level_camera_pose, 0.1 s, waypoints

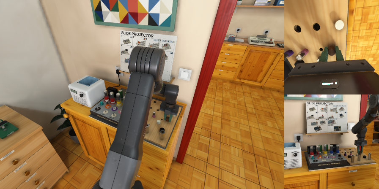R 169 647 628, 0 100 0, 89 0 -46, 23. Base. Camera 689, 0 58 81, 100 0 0
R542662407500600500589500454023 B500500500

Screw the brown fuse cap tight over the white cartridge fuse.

R534653408500600500589500454000
